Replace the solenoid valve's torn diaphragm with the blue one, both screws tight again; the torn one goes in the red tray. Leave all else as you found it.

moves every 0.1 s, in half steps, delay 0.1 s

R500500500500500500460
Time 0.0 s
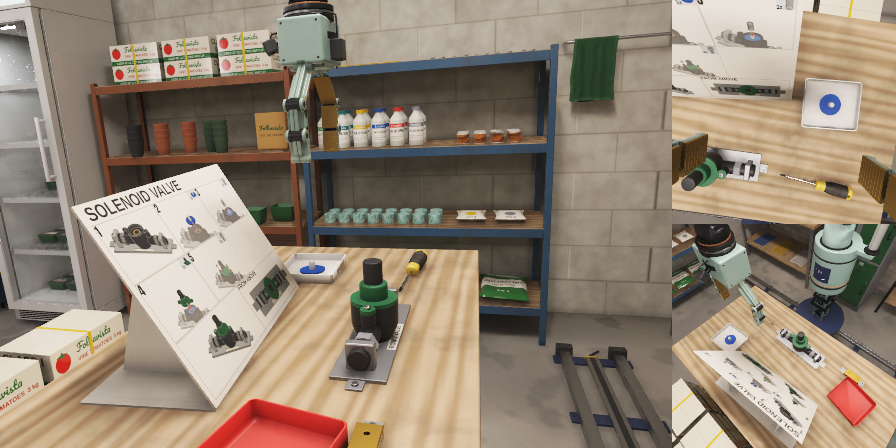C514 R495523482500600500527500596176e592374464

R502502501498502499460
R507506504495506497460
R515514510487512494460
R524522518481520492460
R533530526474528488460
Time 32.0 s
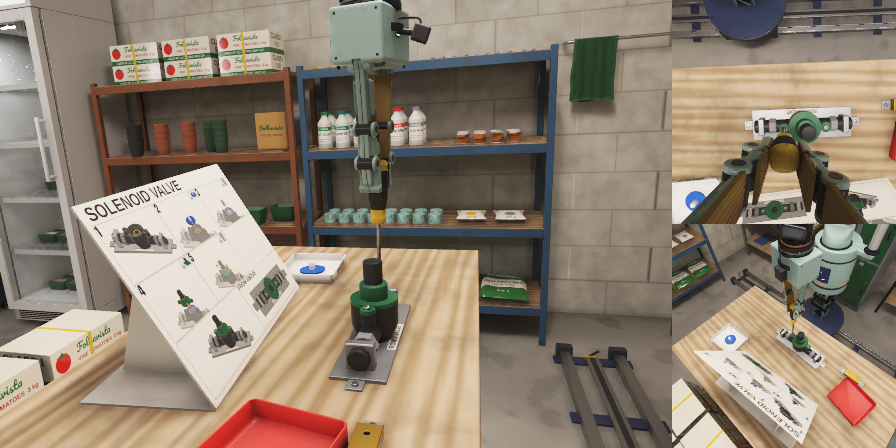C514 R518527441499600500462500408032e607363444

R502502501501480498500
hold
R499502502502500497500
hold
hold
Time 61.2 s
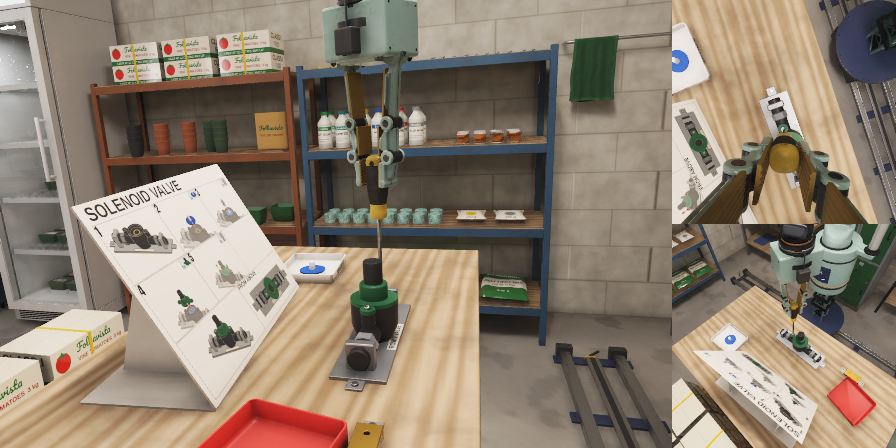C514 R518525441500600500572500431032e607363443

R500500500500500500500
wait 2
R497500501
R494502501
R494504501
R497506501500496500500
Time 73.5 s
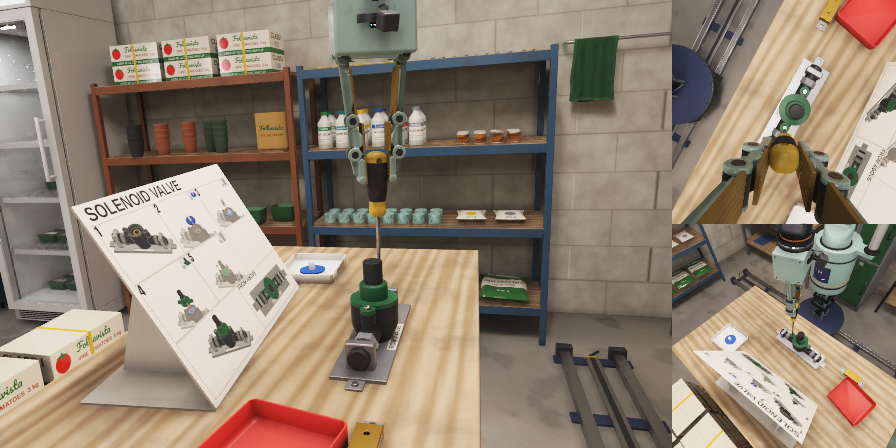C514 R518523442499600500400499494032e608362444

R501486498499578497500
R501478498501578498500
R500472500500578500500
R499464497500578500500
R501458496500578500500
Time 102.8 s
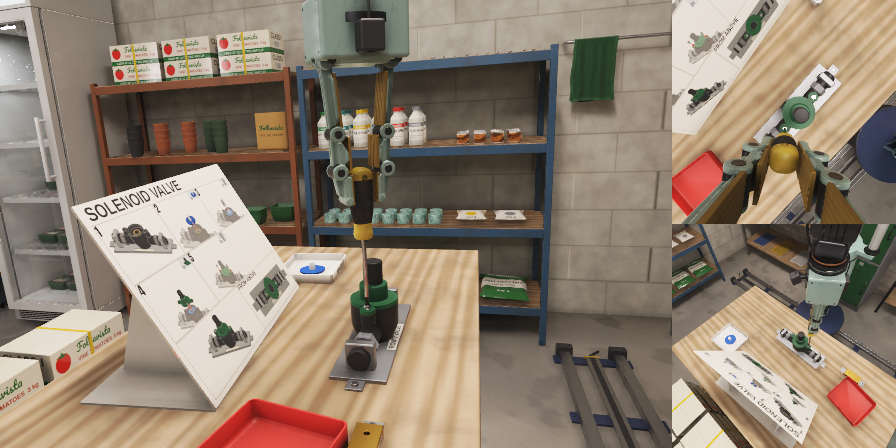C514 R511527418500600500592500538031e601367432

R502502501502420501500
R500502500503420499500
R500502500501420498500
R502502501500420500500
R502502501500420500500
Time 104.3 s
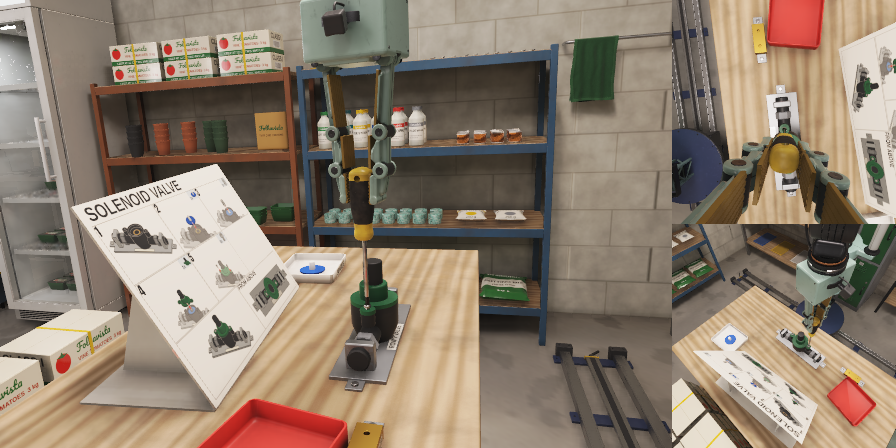C514 R512527418500600500410500543031e601367433

R502502501502420501500
R500502500502420501500
R499502502500422500500
R499502502500420500500
R499502502502420501500
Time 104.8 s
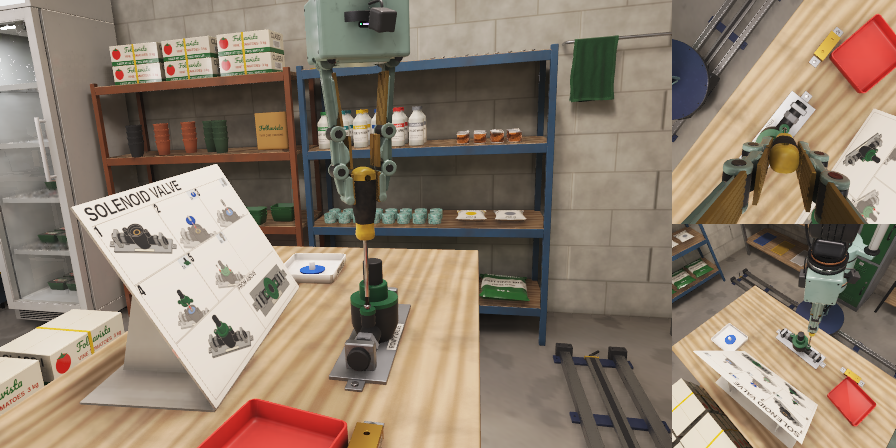C514 R512527419500600500405500468031e601367433

R500502500502420501500
R500502500502420501500
R499502502500422500500
R499502502500426500500
R498502499500432500500
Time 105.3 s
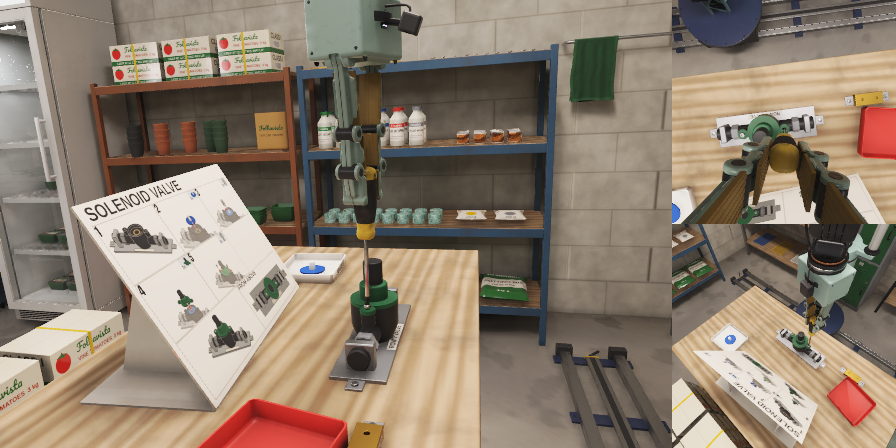C514 R512527419500600500455500411031e601367433

R498502499502450501500
R500502500
hold
hold
R500500500500500500500
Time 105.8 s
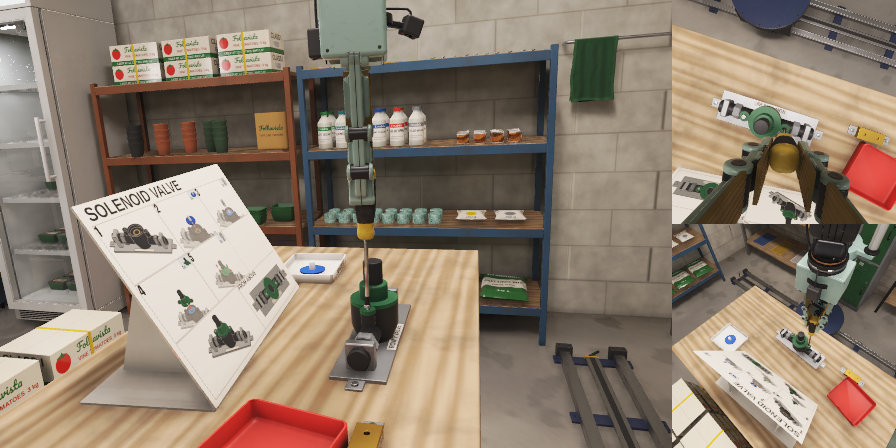C514 R511527419500600500489500401031e601367433

R497492501
R496484502500506500500
R498486503500536500500
R501494503500566500500
R502500501500578500500
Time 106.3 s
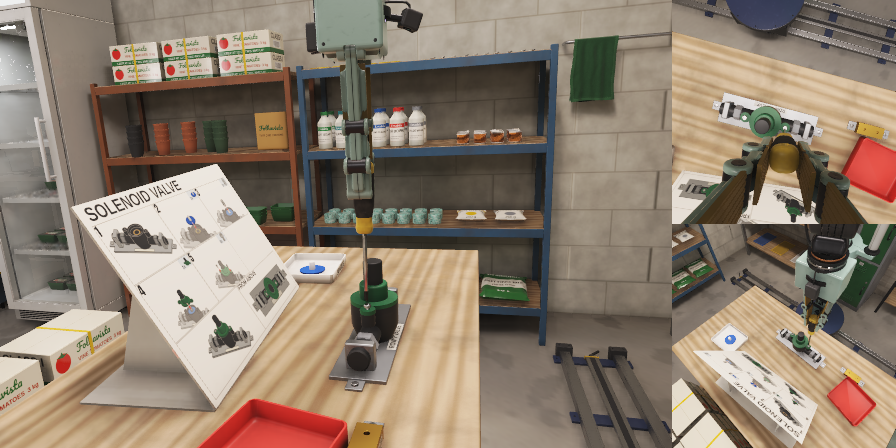C514 R511525419500600500478500402031e602366433

R503500499500578500500
R501500498500578500500
R500498500500580500500
R502498501500580500500
R503500499500578500500
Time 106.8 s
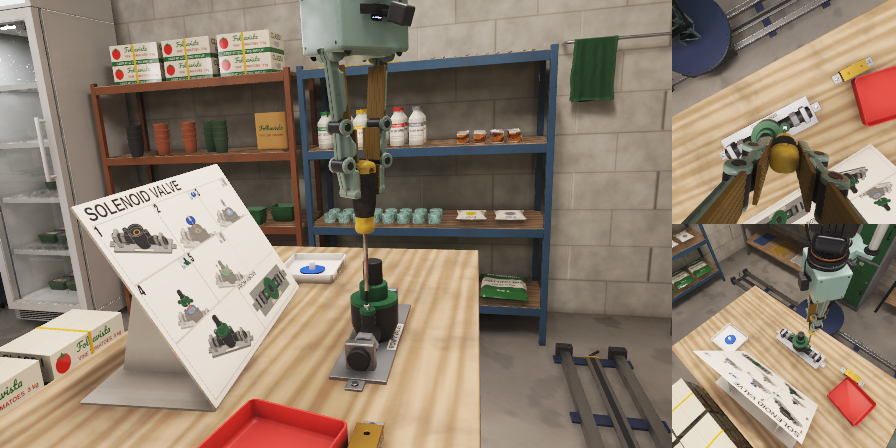C514 R511525419500600500417500444031e603366433

R501500498500580500500
R501500498500580500500
R501500498500578500500
R501500498500578500500
R501500498500580500500
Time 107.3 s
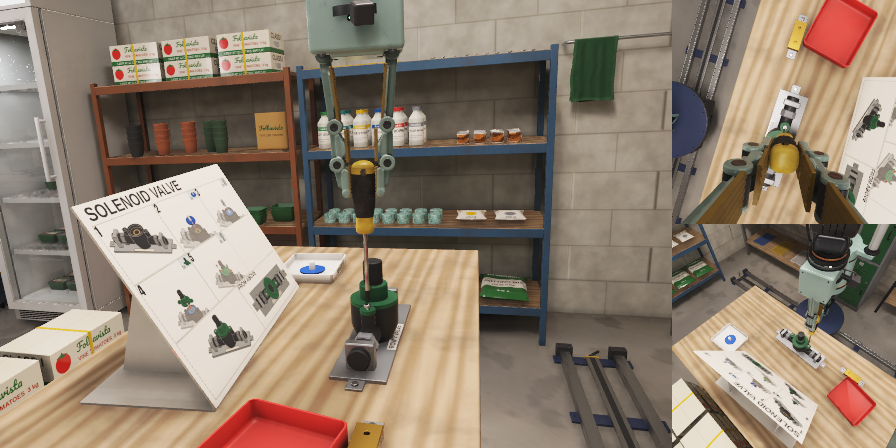C514 R512525419500600500401500517031e603366433

R501498498500580500500
R501498498500580500500
R499500497498580499500
R499502497498580499500
R499500497500580500500
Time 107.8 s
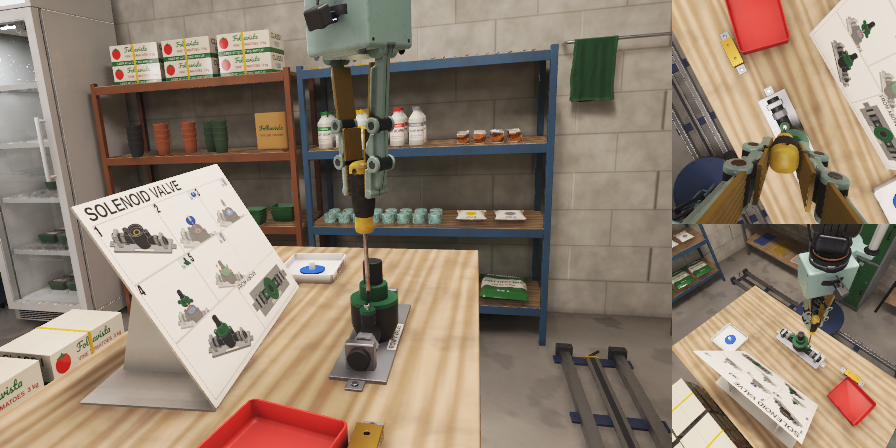C514 R512525418500600500441500581031e603366433

R499498497500580500500
R498500499500580500500
R498502499500578500500
R498500499500578500500
R498498499500580500500
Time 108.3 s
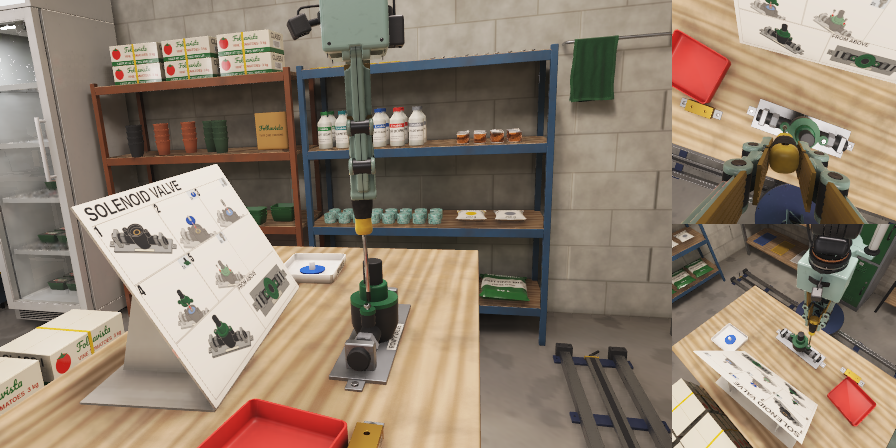C514 R512525418500600500514500599031e602366433

R498500499500580500500
R498502499500580500500
R498500499502580501500
R497500501500580500500
R499500502499580502500
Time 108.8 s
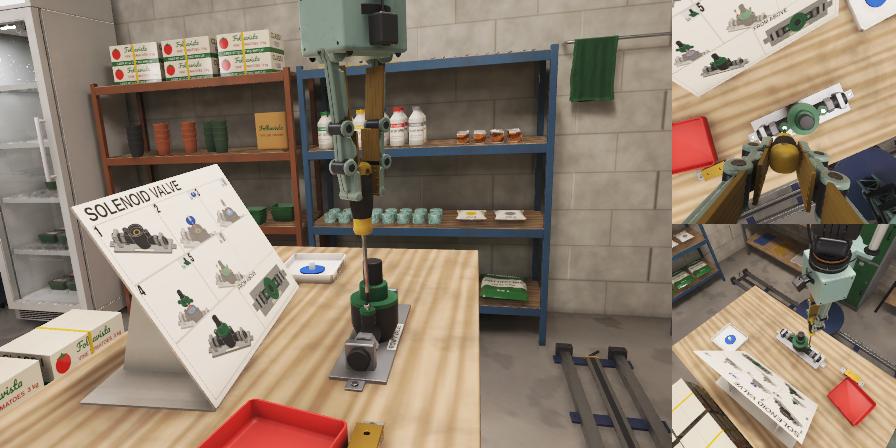C514 R511525418500600500579500561031e602367432

R499502502499580502500
R500500500500578500500
R497500501500580500500
R499500502500580500500
R499500502500576500500
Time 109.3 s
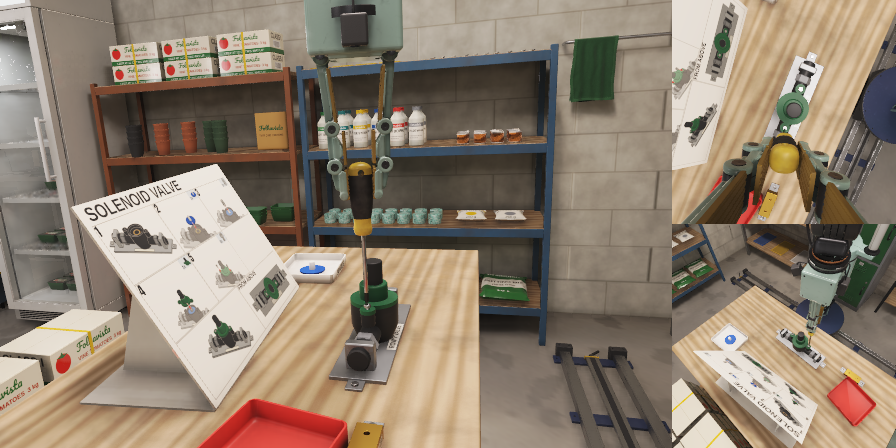C514 R511525418500600500599500489031e602367433

R499500502500568500500
R499500502500548500500
R500500500500520500500
R500500500500504500500
hold
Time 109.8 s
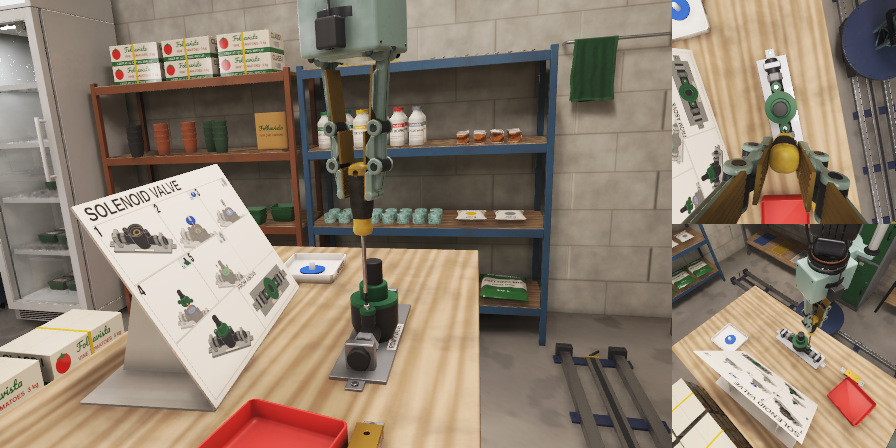C514 R511525418500600500581500441031e602367433

hold
R500502500
R502508501
R503508499500480500500
R503506499500446500500
R501504498500426500500
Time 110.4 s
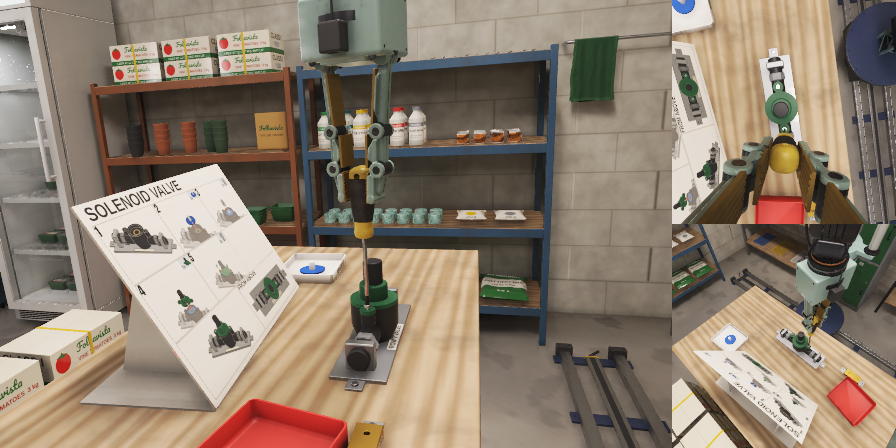C514 R511527418500600500587500451031e601367433

R500504500500422500500
R500504500500420500500
R503502499500420500500
R503502499500420500500
R500502500501420498500
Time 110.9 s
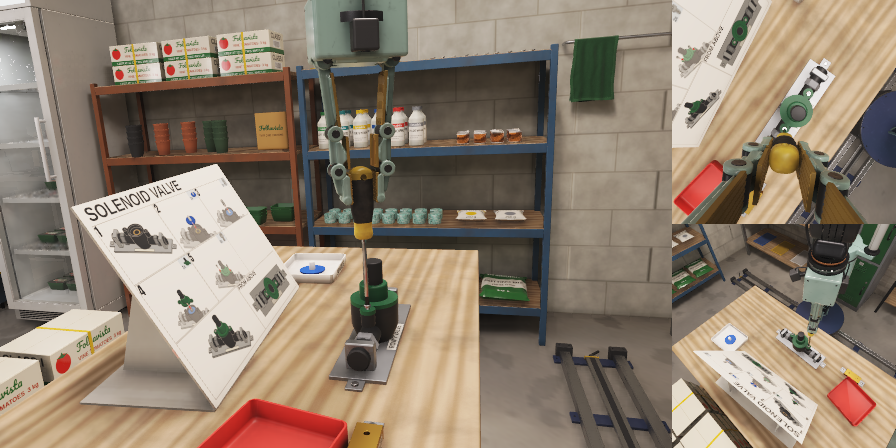C514 R511527418499600500597501525031e601367433

R500502500501420498500
R502502501500420500500
R503502502500420500500
R502502501500420500500
R500502500503420499500
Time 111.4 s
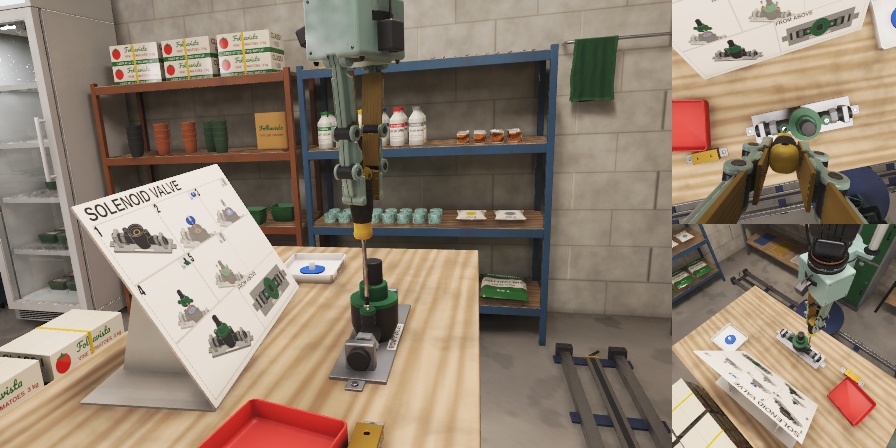C514 R512527418499600499552501586031e602367433

R500502500503420499500
R500502500501420498500
R500502500500422500500
R502502501500422500500
R502502501502420501500
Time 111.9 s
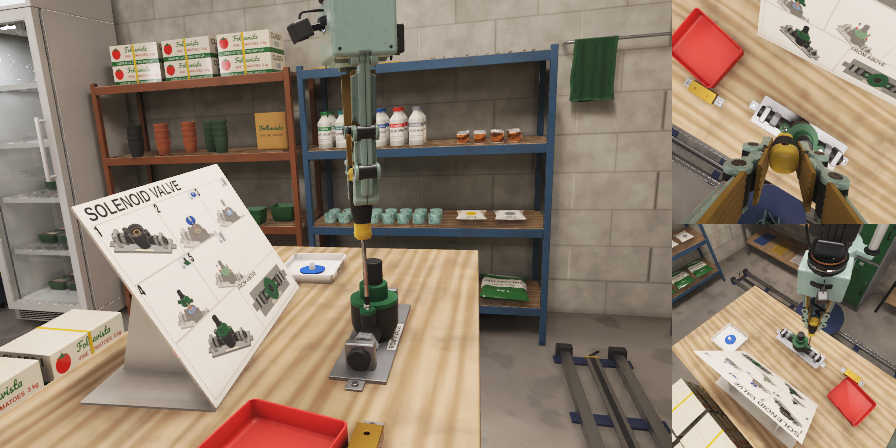C514 R512527418500600500478500598031e601367433

R500502500501420498500
R500502500501420498500
R499502502500420500500
R502502501500420500500
R502502501500420500500
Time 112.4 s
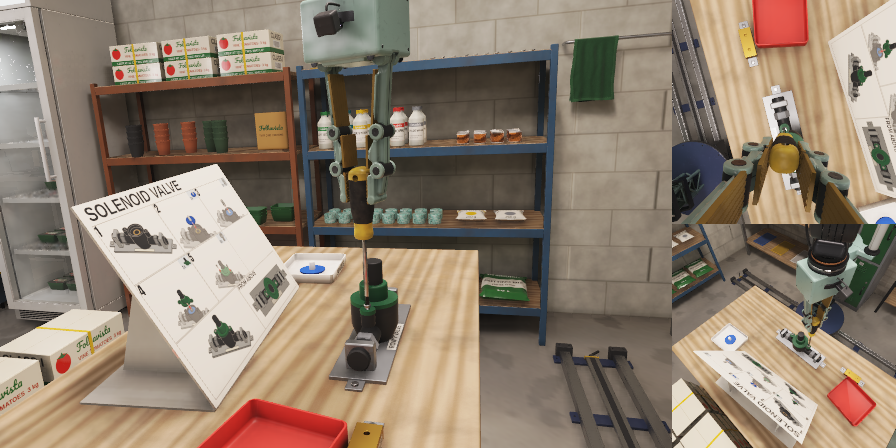C514 R512527419500600500416500555031e601367433

R500502500502420501500
R500502500500420500500
R499502502501422498500
R499502502500422500500
R500502500500420500500
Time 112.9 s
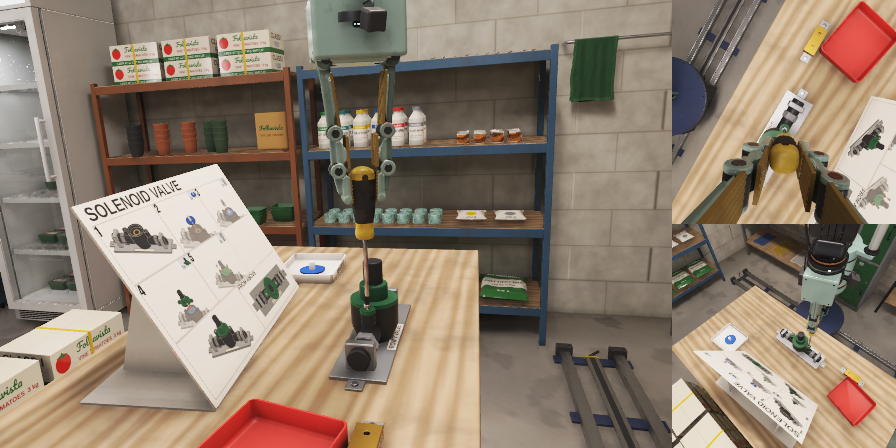C514 R512527419500600500402500481031e601367433

R500502500500420500500
R500502500500420500500
R500502500500420500500
R500502500500420500500
R500502500500422500500
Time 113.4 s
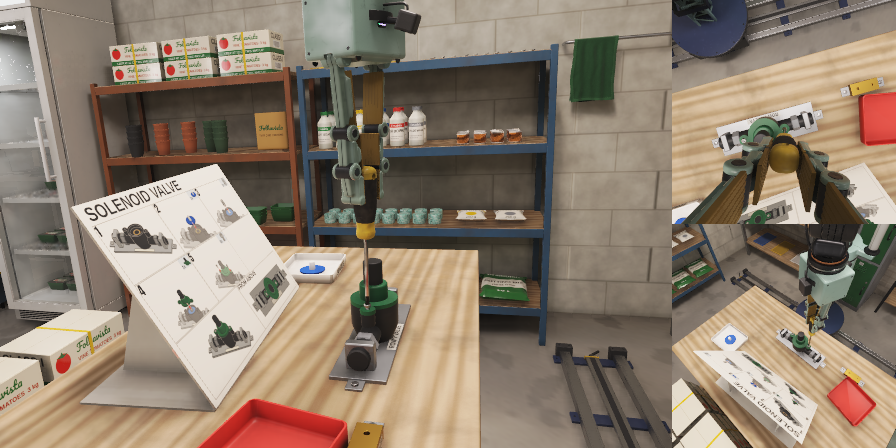C514 R512527419500600500443500418031e602367433

R500502500500428500500
R500502500500442500500
R500502500501470498500
R500502500500492500500
hold
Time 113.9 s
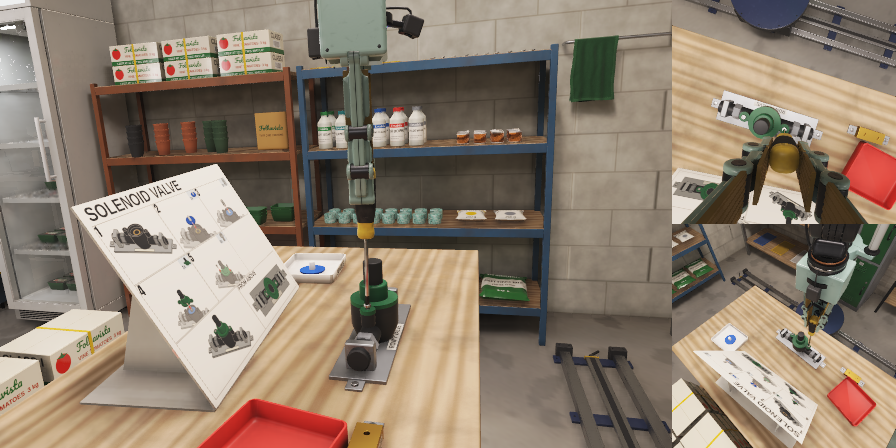C514 R511527419500600500489500401031e601367433

hold
R497492501
R497484501500506500500
R499486502500534500500
R499494502500566500500
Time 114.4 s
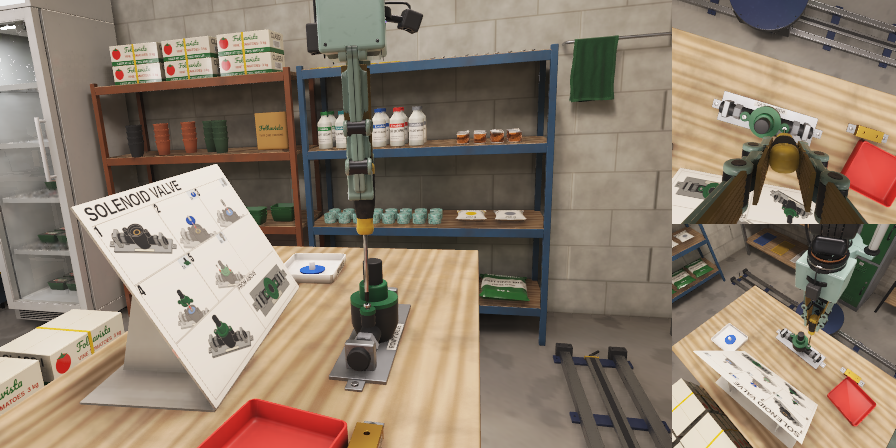C514 R511525419500600500484500401031e602366433

R499498502500578500500
R502498501500580500500
R503500499500578500500
R503500499500578500500
R500500500500580500500
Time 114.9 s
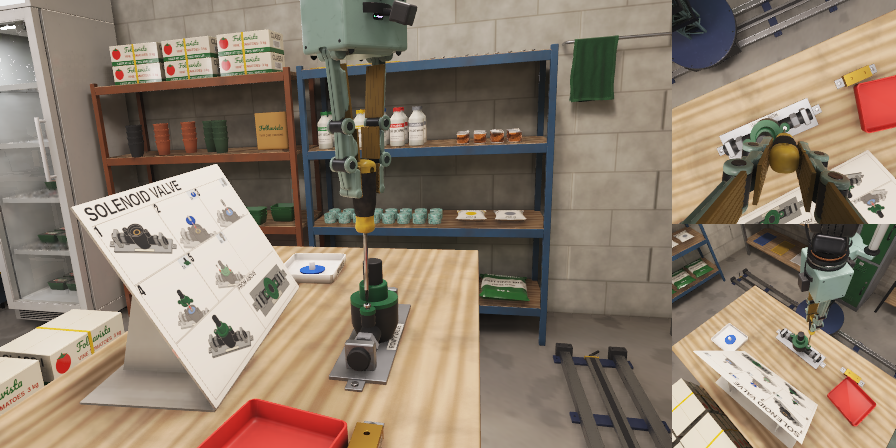C514 R512525419500600500422500438031e603366433

R500498500500580500500
R500500500500580500500
R501500498500580500500
R501500498500578500500
R503500499500578500500
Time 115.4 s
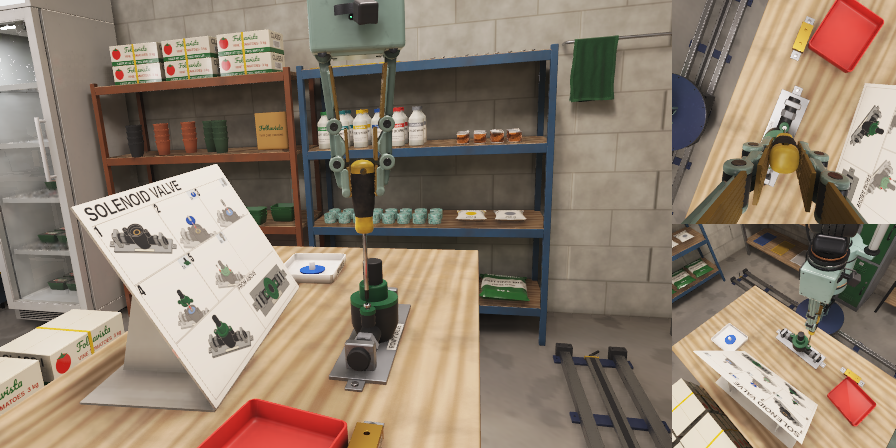C514 R512525419500600500401500510031e603366433

R501500498500580500500
R501500498500580500500
R501500498500580500500
R500498500500580500500
R498498499498580499500
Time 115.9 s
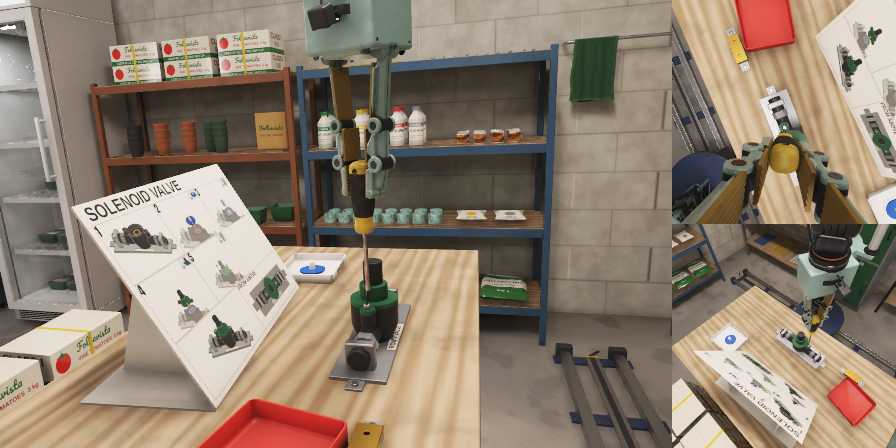C514 R512525419500600500436499576031e603366433

R499500497498580499500
R499502497500578500500
R500500500500578500500
R500500500500580500500
R498500499500580500500
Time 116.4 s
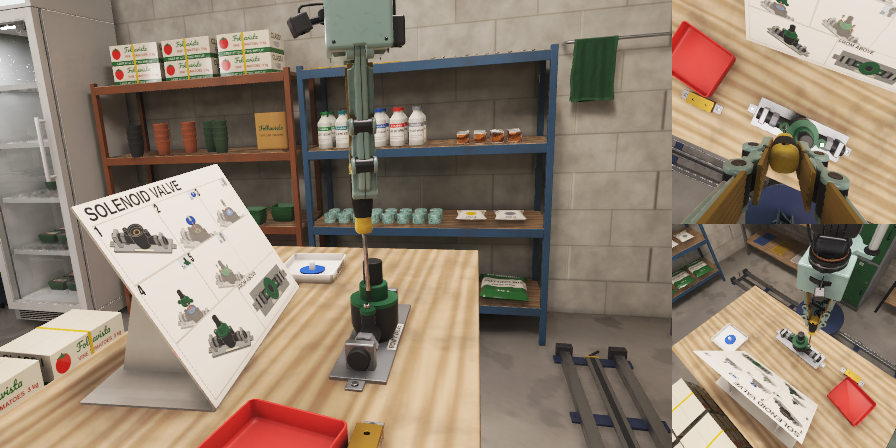C514 R512525418500600500506500600031e603366433

R498500499500580500500
R498500499500580500500
R498500499500580500500
R498500499500580500500
R500500500500578500500
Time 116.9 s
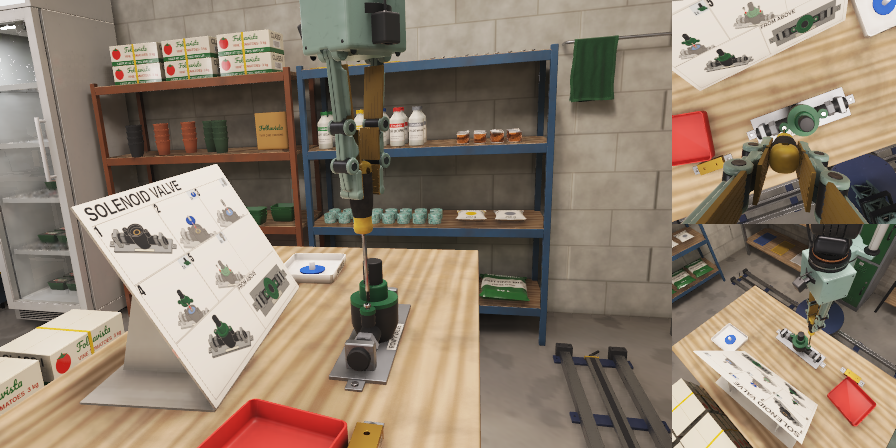C514 R511525418500600500575500567031e602366433

R500500500500578500500
R499500502500580500500
R499500502500580500500
R500500500500580500500
R500502500500580500500
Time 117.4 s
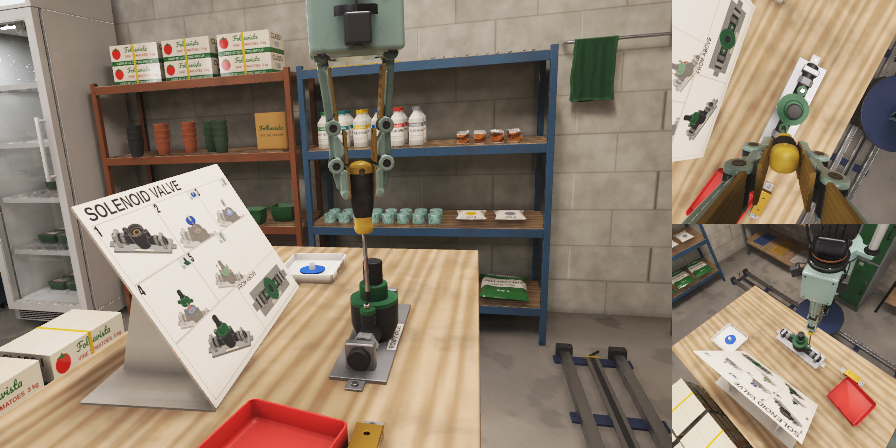C514 R511525418500600500600500496031e602367433

R499502502502576501500
R499500502500568500500
R500498500500548500500
R500500500500520500500
R498500499500504500500
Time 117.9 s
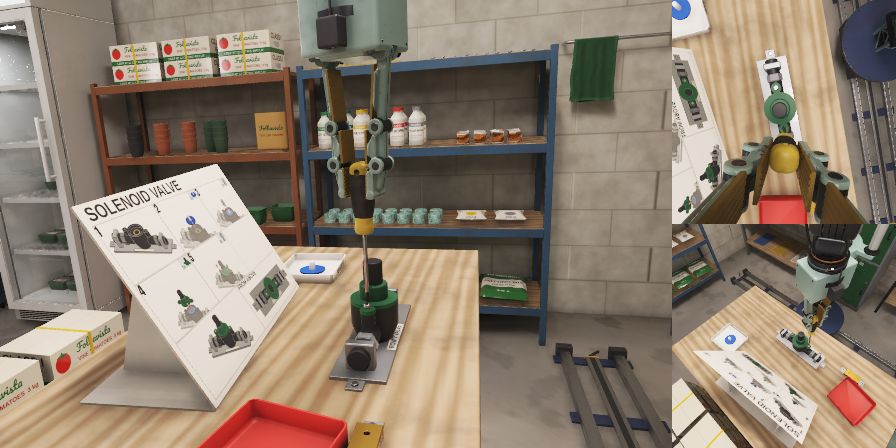C514 R511525418500600500581500442031e602367433

hold
R500500500
R500502500
R500506500
R500508500500480500500
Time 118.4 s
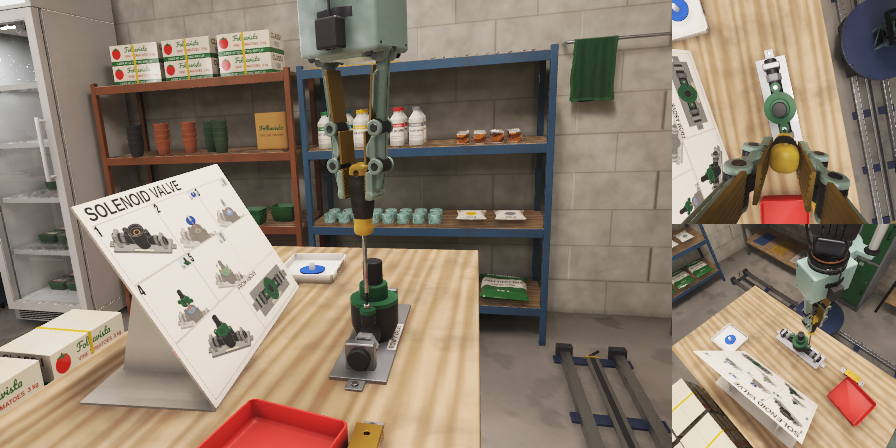C514 R511526418500600500581500441031e602367433

R500508500500448500500
R501504498500428500500
R501504498500420500500
R501504498500420500500
R501502498500422500500
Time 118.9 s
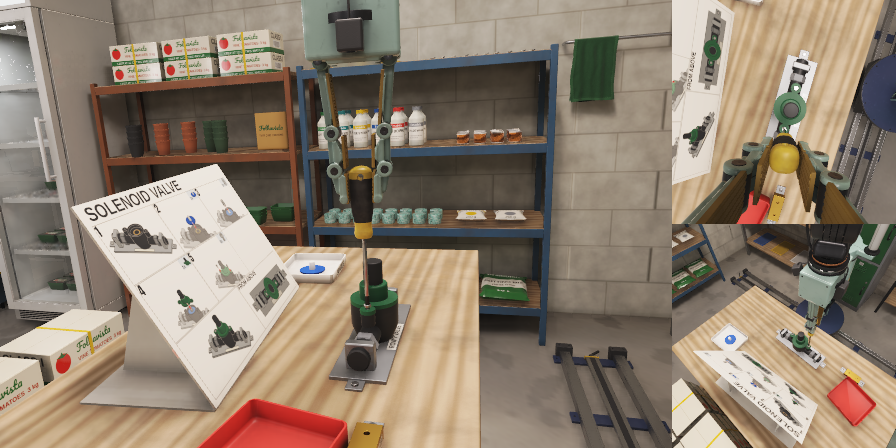C514 R511527418500600500600500494031e601367432

R503502499500422500500
R502502501500420500500
R502502501500420500500
R500502500500422500500
R500502500500422500500
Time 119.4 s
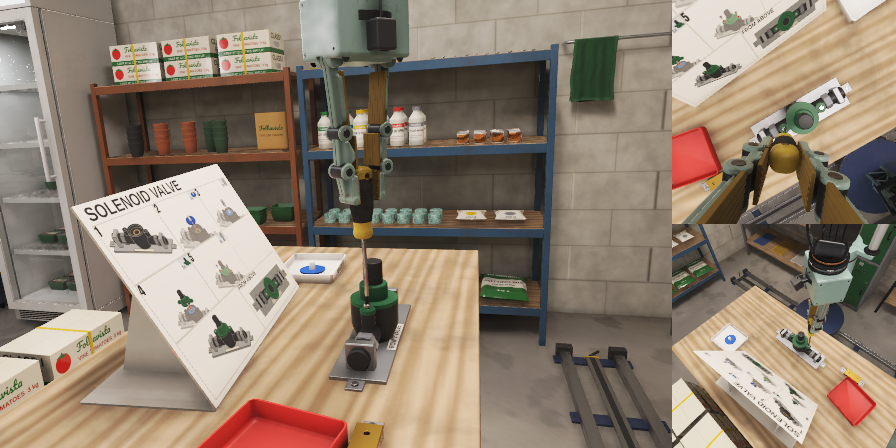C514 R511527418500600500577500564031e602367432

R502502501500422500500
R502502501500422500500
R502502501500420500500
R500502500501422498500
R500502500501422498500
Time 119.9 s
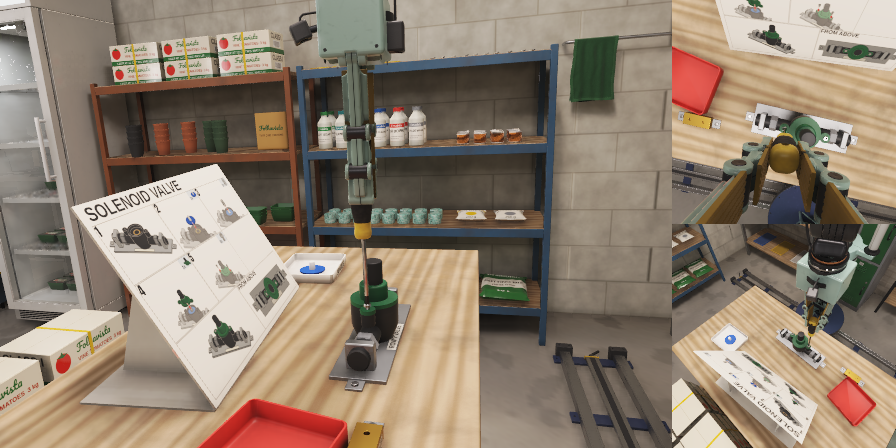C514 R512527418500600500511500599031e602367433

R500502500500422500500
R502502501500422500500
R500502500500420500500
R500502500500422500500
R500502500500422500500
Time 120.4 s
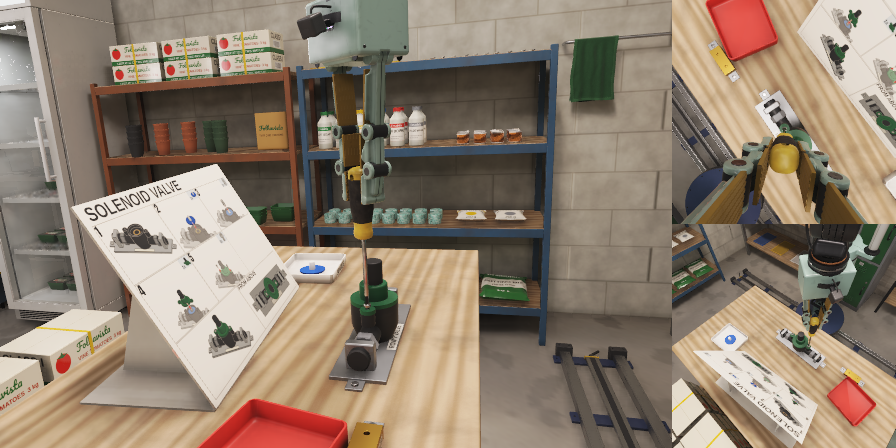C514 R512527418500600500440500580031e602367433

R502502501500422500500
R502502501500422500500
R499502502500422500500
R499502502500422500500
R500502500500430500500
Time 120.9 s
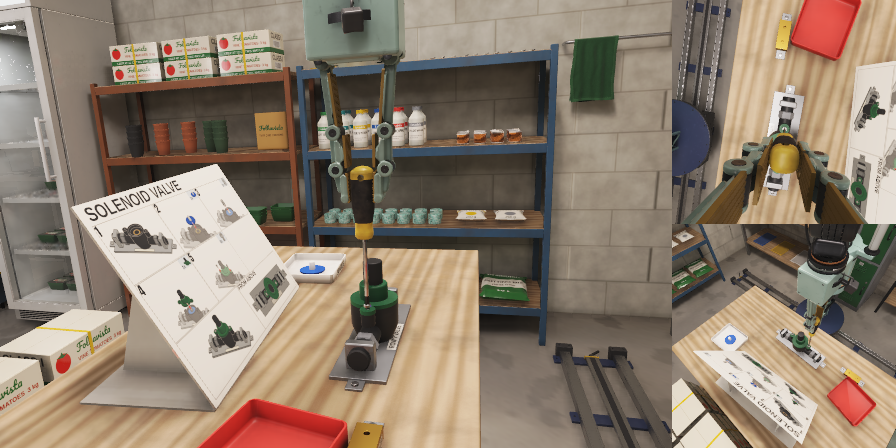C514 R512527419500600500401500517031e602367433

R500502500500446500500
R500502500500472500500
hold
R500502500500500500500
hold
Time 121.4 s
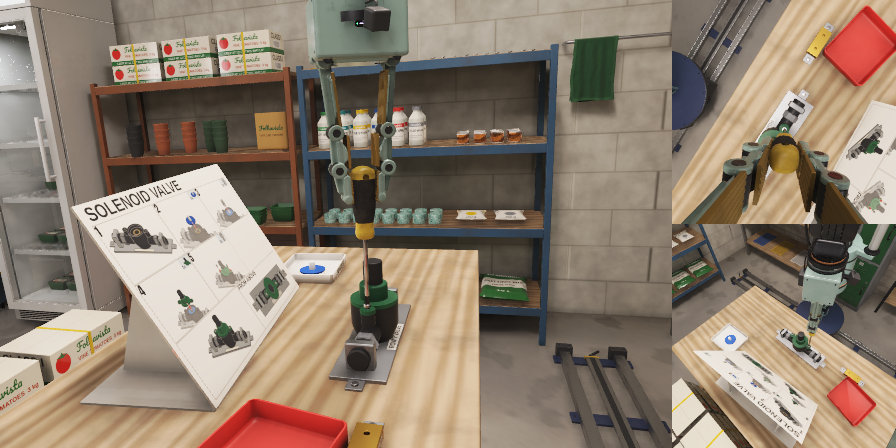C514 R512527419500600500401500484031e602367433

R500496500
R500486500
R500474500
R500470500
R498464499
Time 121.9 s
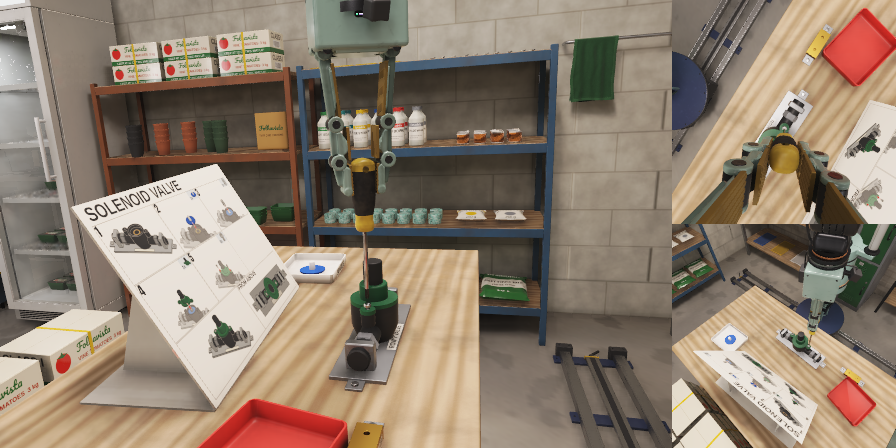C514 R512523419500600500401500484031e603366433

R500446500
R503432509498510499500
R512436532489530498500
R520456556479552496500
R526484573473568494500
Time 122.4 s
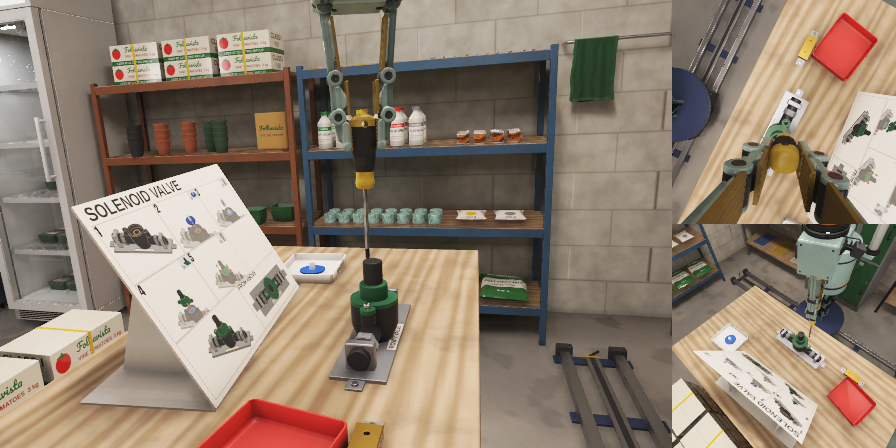C514 R513508423500600495400500500031e612361436

R529506579471574493500
R529518584472576491500
R530518585473578490500
R530522585473576487500
R532526583473574482500
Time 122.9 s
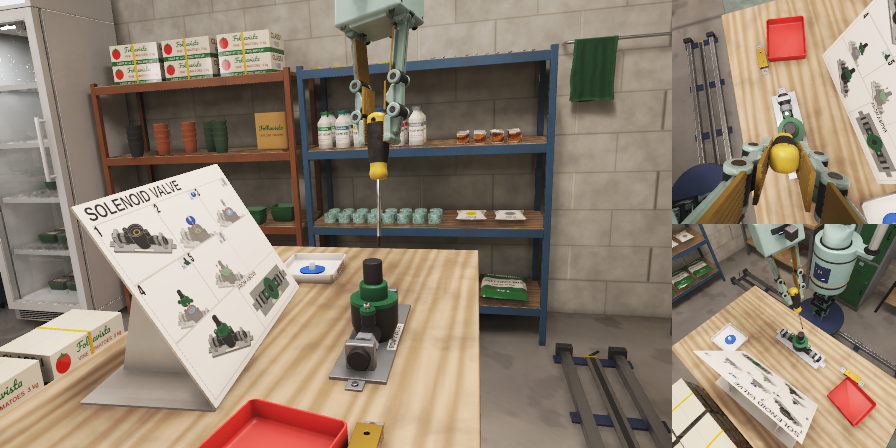C514 R521510445493595468425516564031e618358455

R530530582471572479500
R531532580469568475500
R530536582468566472500
R530540582466564468500
R527544580463564466500
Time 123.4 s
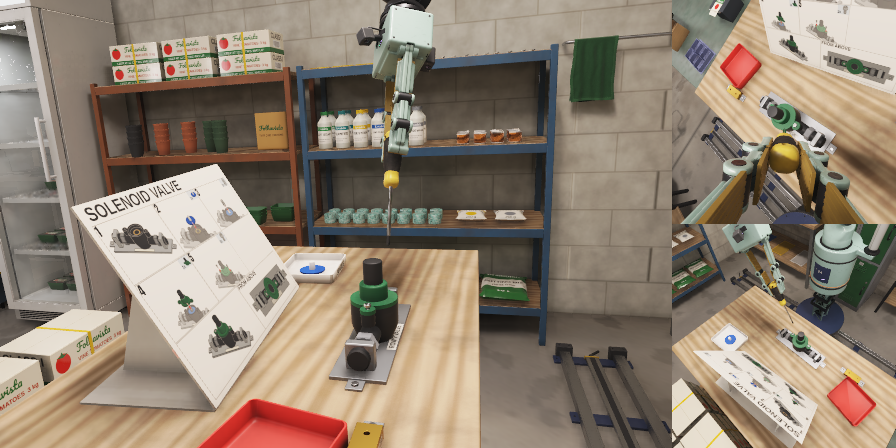C514 R530519467484584447486551585031e617361475

R528548578462562463500
R527552575462558460500
R526556573462556456500
R524558569459554454500
R523560563457550453500
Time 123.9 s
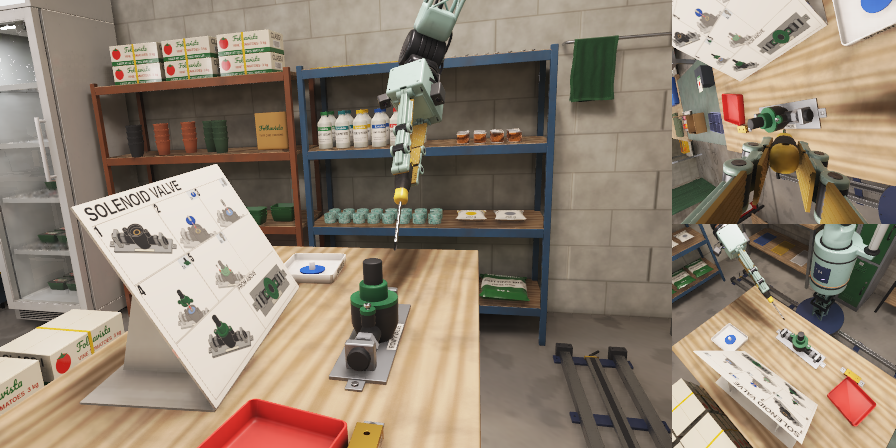C514 R537533488477567429552570549031e608376505

R520562561455548451500
R520564556455544451500
R519564551458538455500
R516566544459532461500
R514566538460524466500
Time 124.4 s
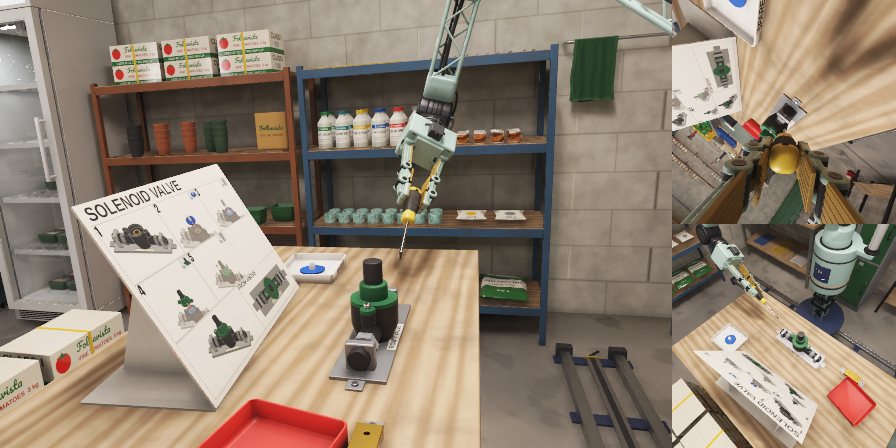C514 R543550504470545416589546493031e600401537

R511566534461518472500
R511566531463514476500
R510566528465512480500
R510566525464512481500
R508564520468510484500
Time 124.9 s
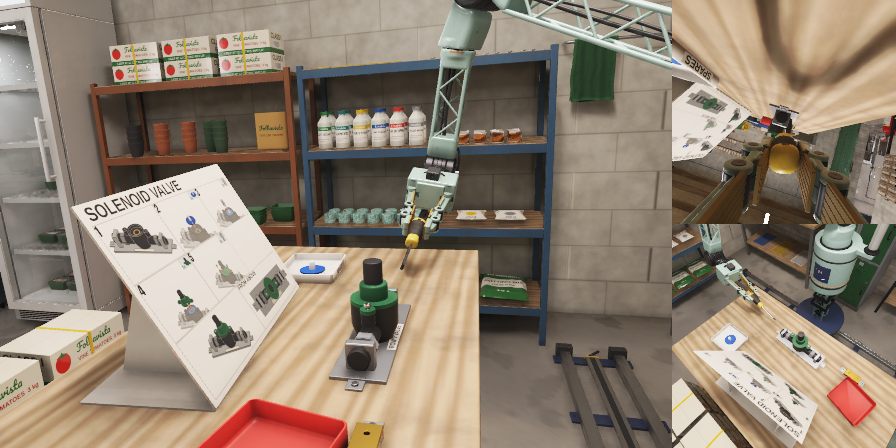C514 R546568513466520408594514469031e596435562

R506562516473508487500
R503554509484506492500
R499544504493504496500
R500532500
R500522500
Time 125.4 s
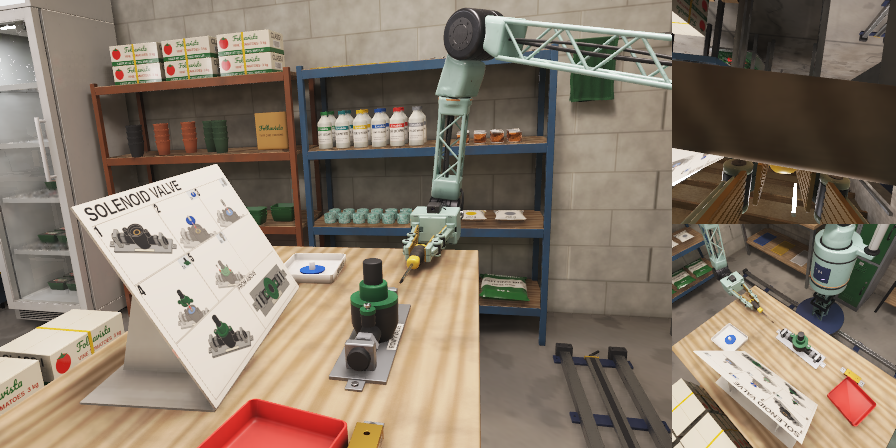C514 R547583516463506407593499463031e594462573

R500512500
R500504500
hold
hold
R500498500500500500515
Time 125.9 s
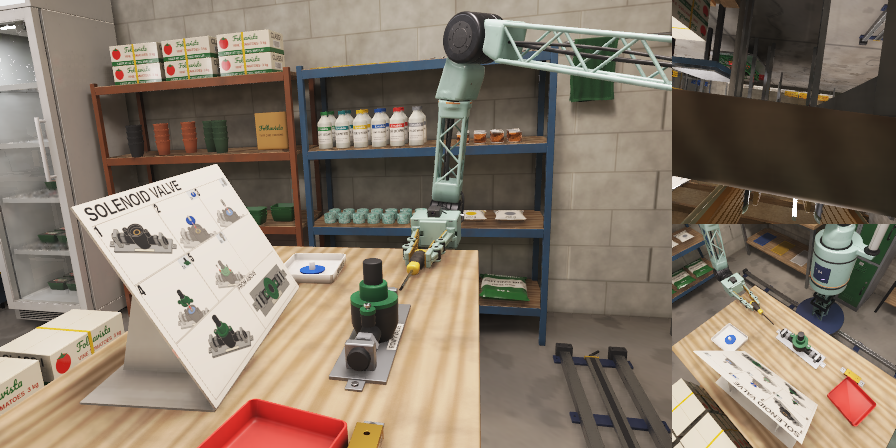C514 R547585516462507408593500462031e594464574

hold
R500500500
hold
hold
R500494500
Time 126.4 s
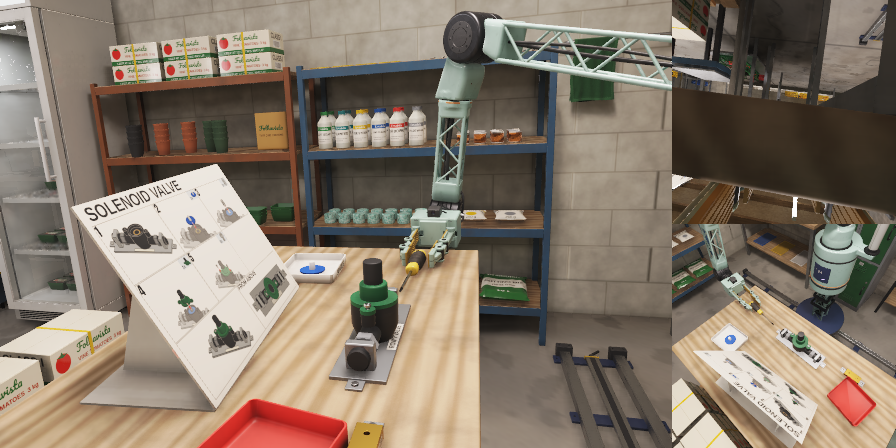C514 R547585516462507408593500462047e594464574

R500484500
R500462500502498501500
R499440497
R495424485508492506500
R489418466518484509500
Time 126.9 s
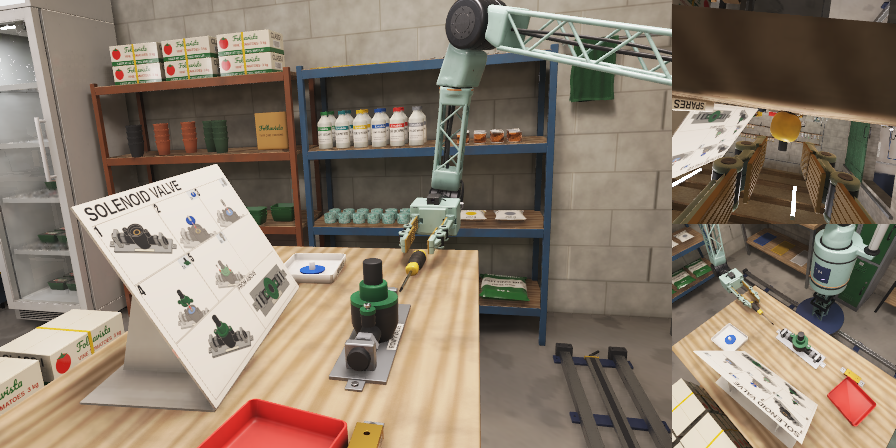C514 R547575516463508407593501463047e595456572

R483420450526476512500
R479428441531470515500
R476438439532468516500
R478446435532466516500
R480452436535468516500
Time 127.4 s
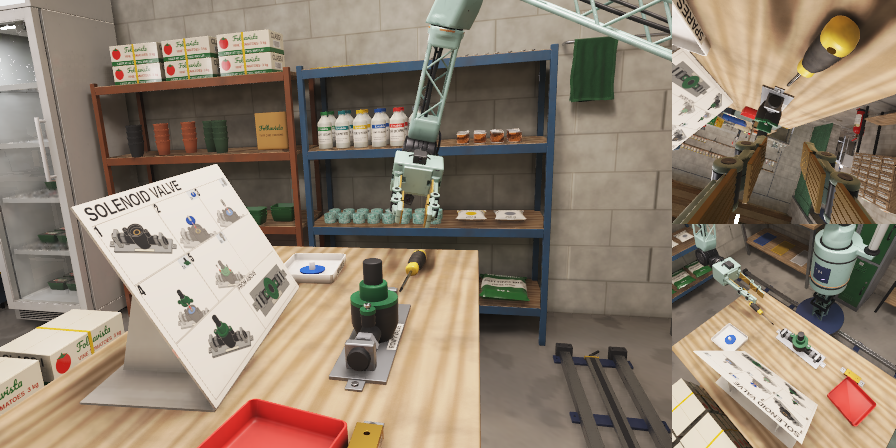C514 R542556501483530406597521489047e589425549

R477460437535468516500
R477468437534468518500
R474480437532470516500
R477484437532470516500
R477490437534470518500
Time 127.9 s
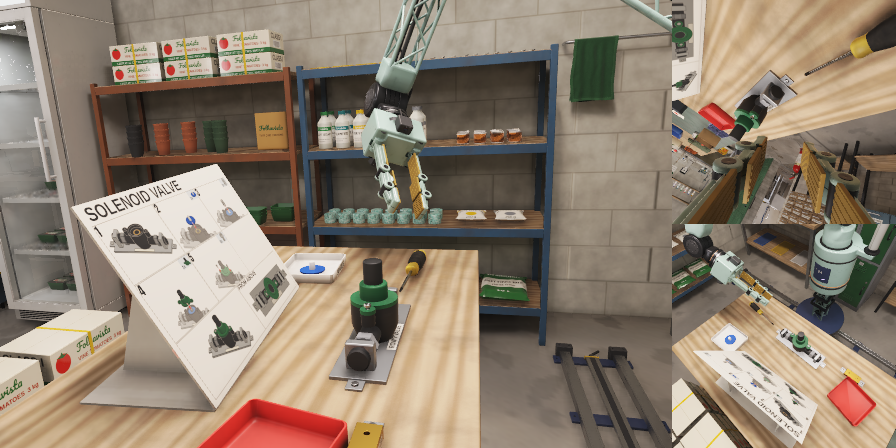C514 R535547484503558419591533527047e585400519

R476494434537470517500
R477498432537470517500
R475502433536470519500
R474508435534470518500
R474508430535472516500
